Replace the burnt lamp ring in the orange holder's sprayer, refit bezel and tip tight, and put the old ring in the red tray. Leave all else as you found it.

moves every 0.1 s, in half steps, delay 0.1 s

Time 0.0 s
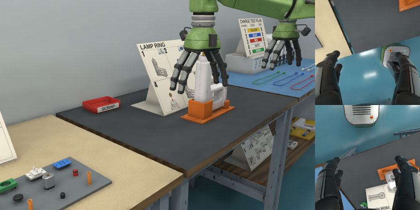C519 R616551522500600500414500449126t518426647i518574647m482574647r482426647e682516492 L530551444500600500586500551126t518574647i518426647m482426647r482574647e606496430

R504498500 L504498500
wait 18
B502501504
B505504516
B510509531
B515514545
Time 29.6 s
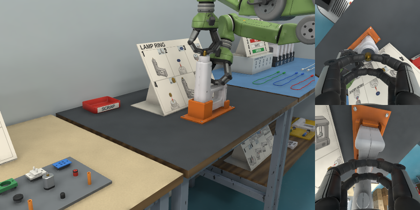C519 R558574534478591465585501448000t518493629i518504629m482505631r482494631e635519512 L543543524500600500402500479010t519514630i518488630m482494629r482506630e582498460

L485498487500386500500e494488492
L487498485500384500500e496494494
Re498500502 L491498483500384500500e497490490
L495498480500384500500
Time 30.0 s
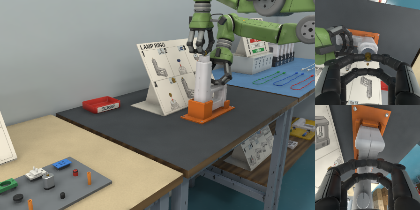C519 R558574534478591465585501448000t518493629i518504629m482505631r482494631e635518512 L540543522500600500452500412010t519513630i518488630m482494629r482506630e581495458

L499498480500384500500
L503498480498386500500
L507498482498386500500
L511498481500384500500
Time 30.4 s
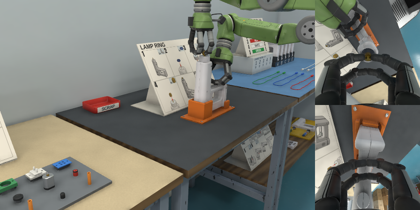C519 R558574534478591465585501448000t518493629i518504629m482505631r482494631e635519512 L539543518500600500536500407010t519513630i518488630m482494629r482506630e582492455

L515498485500384500500
Re498502502 L515500489500384500500e509488489
L518500493500384500500e508502494
Re498506502 L520500495500384500500e508500496
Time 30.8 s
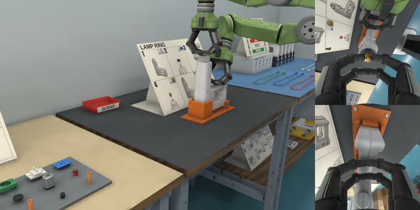C519 R558574534478591465585501448000t518493629i518504629m482505631r482494631e635519512 L542543515500600500594500467010t519513630i518488630m482494629r482506630e584489451

L520498499500384498500e508500499
L518498503500384498500e506500502
L516500507500384500500e504500506
Re498502502 L515500509500392500500e504490508
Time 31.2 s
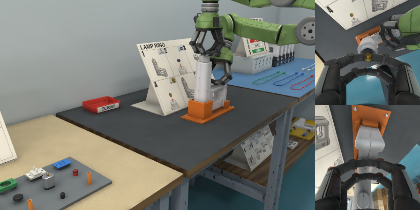C519 R558574534478591465585501448000t518493629i518504629m482505631r482494631e635520512 L546543515500600500586500551010t519513630i518488630m482494629r482506630e586489450

L510500505500432500500
L504500502
hold
L500500498500500500500
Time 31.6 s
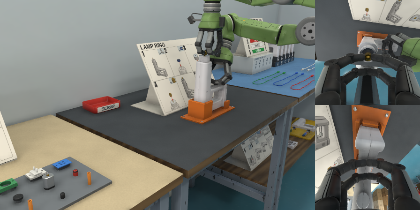C519 R558574534478591465585501448000t518493629i518504629m482505631r482494631e635520512 L547543517500600500559500581010t519513630i518488630m482494629r482506630e587488451

hold
Lt500492495i500513493m500511493r500488493
Lt500497499i500505498m500504498r500496498
L502500498500502500500t500501500i500500501m500499500r500501500
Li500499500
Lt500502500i500498500m500498500r500502500
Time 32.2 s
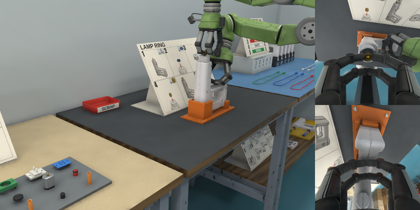C519 R558574534478591465585501448000t518493629i518504629m482505631r482494631e635520512 L547543517500600500559500580012t519514631i518487631m482494630r482507630e587488451

Lt500503500i500498499m500498500r500502500
L500498498500508500500t500506500i500495499m500493500r500507500
L496496494500548500500i500493499m500489500r500510500
L489496491500590500500t500502500i500495500
Re498500502 L485498489500610500500i500499501m500494501r500506501e488522501
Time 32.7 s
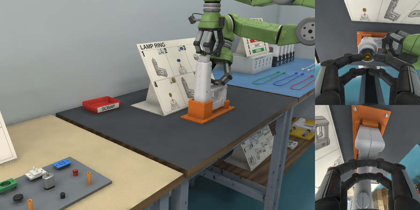C519 R558574534478591465585501448000t518493629i518504629m482505631r482494631e635520512 L547543516500600500571500571022t519520631i518482630m482488630r482513630e587488451

Re498498502 L483500491500616500500m500497501e486526505
Re498496502 L484498497500616500500e487522509
L484498501500616500500t499499500i500501500r500501500
L484500503500616500500
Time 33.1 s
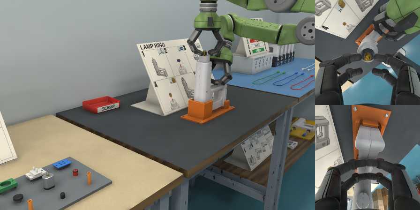C519 R558574534478591465585501448000t518493629i518504629m482505631r482494631e635519512 L543543515500600500600500494023t519520631i518481631m482481631r482518631e585493451

L486500507500616500500
L489498511500616500500
L491498513500616500500
L495500512500614500500
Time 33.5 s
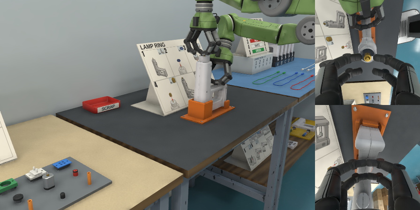C519 R558574534478591465585501448000t518493629i518504629m482505631r482494631e635519512 L540543517500600500560500420022t518519631i518481631m482481631r482519631e582495454

L499500514500614500500
L503498516502616500500
L505498516502616500500
L509498513500616500500
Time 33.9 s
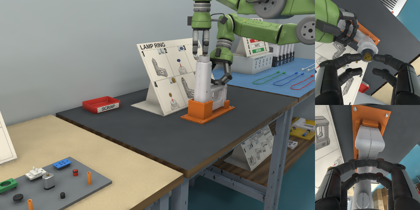C519 R558574534478591465585501448000t518493629i518504629m482505631r482494631e635519512 L539543520500600500479500402022t518519631i518481631m482481631r482519631e581497457

L513498511500616500500
L515498509500616500500
L516500505500616500500
L518498501502616500500
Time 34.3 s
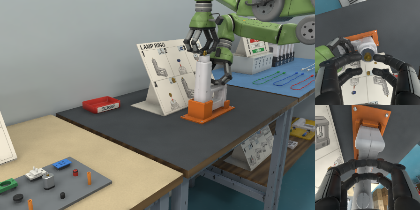C519 R558574534478591465585501448000t518493629i518504629m482505631r482494631e635519512 L542543523500600500412500453022t518519631i518481631m482481631r482519631e581499460

L520500497502616500500
L518500493500616500500
L515500491500608500500
L510500493500568500500e504504498
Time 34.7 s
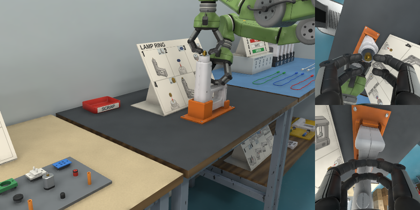C519 R558574534478591465585501448000t518493629i518504629m482505631r482494631e635519512 L545543523500600500407500537022t518519631i518481631m482481631r482519631e583503460

Le502498500
hold
L502500498
Lt500497500i500503500m500503500r500497500
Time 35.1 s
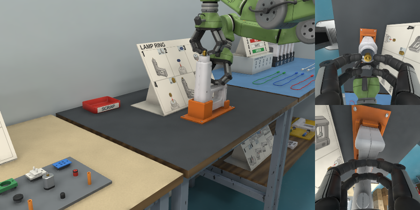C519 R558574534478591465585501448000t518493629i518504629m482505631r482494631e635519512 L547543523500600500422500563022t518519631i518481631m482481631r482519631e583504459

Lt500495500i500506500m500505500r500495500
Lm500505500r500495500
Lt500496500i500506500m500505500r500495500
Lt500502500i500506500m500505500r500495500
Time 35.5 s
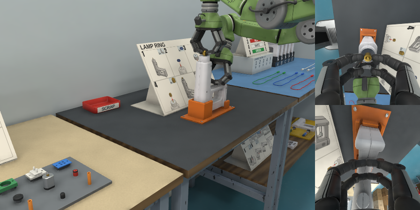C519 R558574534478591465585501448000t518493629i518504629m482505631r482494631e635519512 L547543523500600500422500563013t518515631i518486631m482485631r482515631e583503459

Li500501499m500505500r500495500
Li500500499m500505500r500495500
Lm500505500r500495500
Lm500505500r500495500
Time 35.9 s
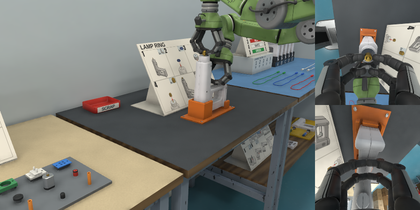C519 R558574534478591465585501448000t518493629i518504629m482505631r482494631e635519512 L547543523500600500422500562015t518517631i518486631m482491631r482509631e583503459

Lt500496499i500504498m500503498r500497498
Lt500492496i500511494m500508494r500492494
Lt500489494i500516490m500513490r500487490
L500498498500494500500t500490494i500517490m500514490r500487490
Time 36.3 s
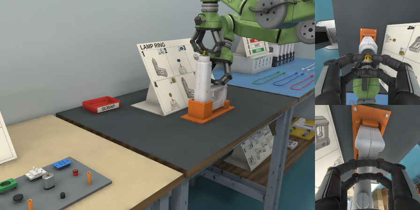C519 R558574534478591465585501448000t518493629i518504629m482505631r482494631e635519512 L547543523500600500422500562011t518514630i518488630m482494629r482506629e583504459

L494496502500454500500t501489494i500517490m500514491r500486491
L488496505500408500500
L484496503500388502500
L482496499500384502500
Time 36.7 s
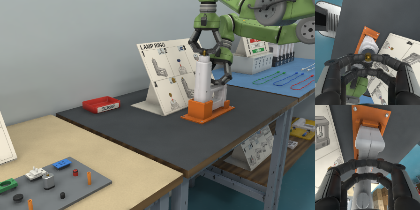C519 R558574534478591465585501448000t518493629i518504629m482505631r482494631e635519512 L545543524501600500402501522009t519514630i518488630m482494629r482506629e583501460

L484496493500384500500
L483496491500384500500
L485496487500384500500
L489496485500384502500
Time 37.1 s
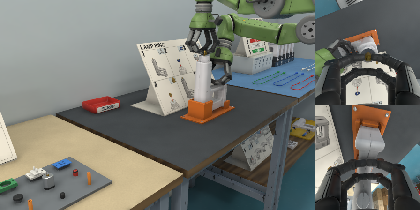C519 R558574534478591465585501448000t518493629i518504629m482505631r482494631e635519512 L541543523501600500420500440009t519513630i518488631m482494629r482506629e581497459

L493496482500386500500e497492490
L495498480500384500500
L499498480500384500500
L503496480500384500500
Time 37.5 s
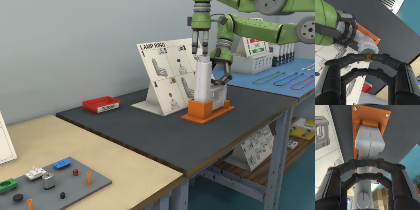C519 R558574534478591465585501448000t518493629i518504629m482505631r482494631e635519512 L539543520500600500494500400009t519513630i518488631m482494629r482506629e581494456

L507496482500384500500
L511498483500386498500
L515498485500384498500
L517496489500384500500e509490489
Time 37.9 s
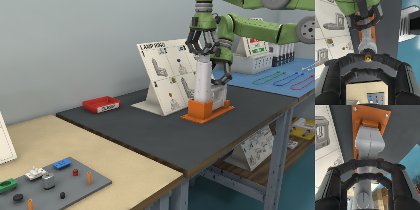C519 R558574534478591465585501448000t518493629i518504629m482505631r482494631e635519512 L541543516500600500572500431009t519513630i518488631m482494629r482506629e583491453

Re498502502 L518498493500386500500e510490493
L520498495500384498500e508496496
L520498499500384498500i501517490e506500500
L518498503500384500500t499490494i501517490e506500502
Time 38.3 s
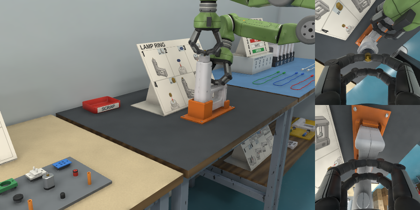C519 R558574534478591465585501448000t518493629i518504629m482505631r482494631e635519512 L544543515500600500600500510009t519513630i518488631m482494629r482506629e586489450

L516498507500384500500i501517490e504500506
Re498504502 L515500509500392500500i502517490e503494508
L510498505500432500500i502517490e500494506
L504494502500476500500i502517490
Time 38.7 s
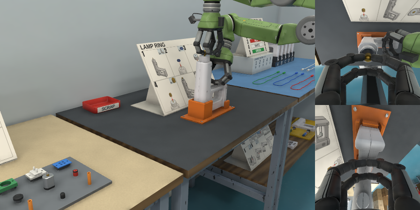C519 R558574534478591465585501448000t518493629i518504629m482505631r482494631e635519512 L547543517500600500563500578009t518513630i518488631m482494629r482506629e587489451

L502490500i502517489
L502484498i502518489
L502482498i502517489
L500484498i502517490
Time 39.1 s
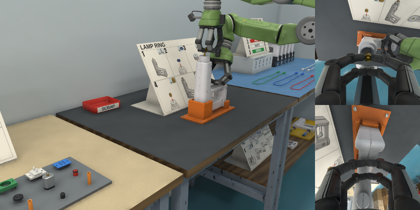C519 R558574534478591465585501448000t518493629i518504629m482505631r482494631e635519512 L548540517500600500559500581009t518513630i518488631m482494629r482506629e587487451

L500488498i502517490
Li502517489
Li502517489
Li502517489
L499500492500502500500i502517489
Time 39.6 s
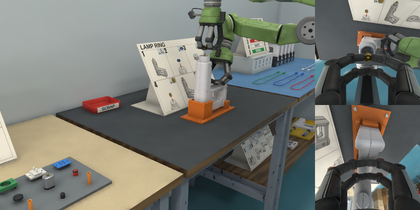C519 R558574534478591465585501448000t518493629i518504629m482505631r482494631e635519512 L547538517500600500559500581009t518513630i518488631m482494629r482506629e587486451

L496496470500512500500i502517489
L490498442500526500500i502517489
L483512417500540500500i502517490
L474534401500548500500i502517490
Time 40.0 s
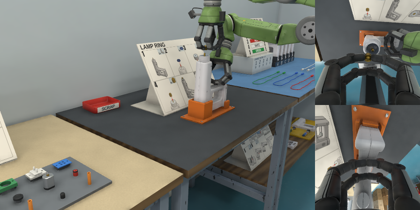C519 R558574534478591465585501448000t518493629i518504629m482505631r482494631e635519512 L546538511500600500567500575009t518513630i518488631m482494629r482506629e588488447

L472562408500552498500i502517489
Re498498500 L471582422498554498500i502517489e503570456
L472598438498554500500i502517489
L473604450498554502500i502517489
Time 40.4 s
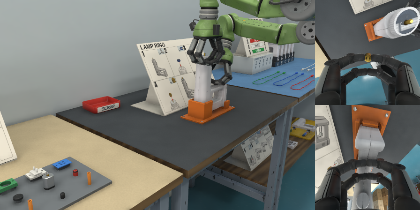C519 R558574534478591465585501448000t518493629i518504629m482505631r482494631e635519512 L541550492501600501589499545009t518513630i518488631m482494629r482506629e590500434

L473608460500554502500i502517490
L476610465500554500500i502517490
L476612471500554500500i502517490
L476610475502552502500i502517489
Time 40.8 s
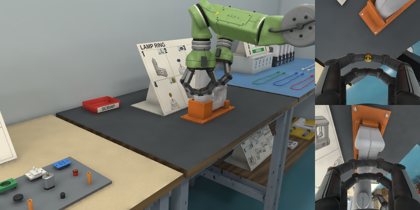C519 R558574534478591465585501448000t518493629i518504629m482505631r482494631e635519512 L535574483501600500600499506009t518513630i518488631m482494629r482506629e589513430

L479600481502548504500i502517489
L483584485502540504500i502517490
L489560491500528502500i502517490
L494538494500514502500i502517490
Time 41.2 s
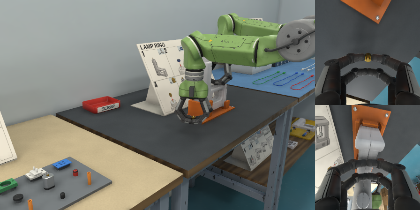C519 R558574534478591465585501448000t518493629i518504629m482505631r482494631e635519512 L530595479501600500596499471009t518513630i518488631m482494629r482506629e587520429

L498526498502506502500i502517489
L502522500i502517489
L502514500i502517490
Li502517490
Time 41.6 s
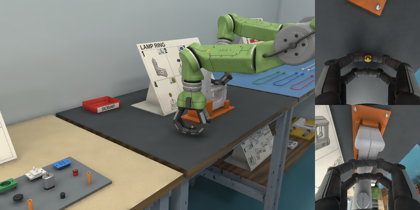C519 R558574534478591465585501448000t518493629i518504629m482505631r482494631e635519512 L529602478501600500593499464009t518513630i518488631m482494629r482506629e586522429

Li502517490
Li502517489
Li502517489
Li502517489
Li502517490
Li502517490
Li502517490
Li502517489
Li502517489
Li502517489
L500500502t500495497i501509495m500508496r500492496
Lt500499500i500501500m500501500r500499500
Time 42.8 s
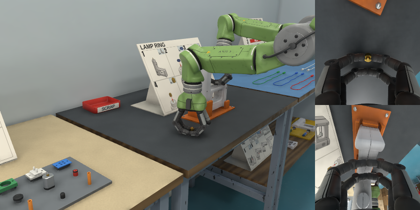C519 R558574534478591465585501448000t518493629i518504629m482505631r482494631e635519512 L529603478500600500594500465009t518513630i518488631m482494629r482506629e586522429

Lt500501500i500499500m500499500r500501500
L502498498t500502500i500498500m500498500r500502500
Lt500502499m500498499r500502499
Lt500503500i500498500m500497500r500503500
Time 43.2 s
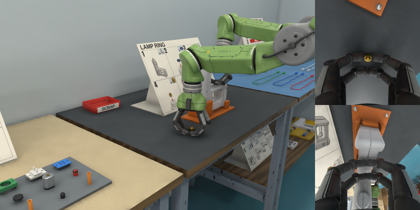C519 R558574534478591465585501448000t518493629i518504629m482505631r482494631e635519512 L529603479500600500593500465013t518515631i518486631m482493630r482507630e586522429

L500492500t500508500i500492499m500488500r500512500
L500476500t500512500i500487500m500483501r500517501
L502466500t500514502i500484500m500480501r500520501
L502464500t500509500i500489500
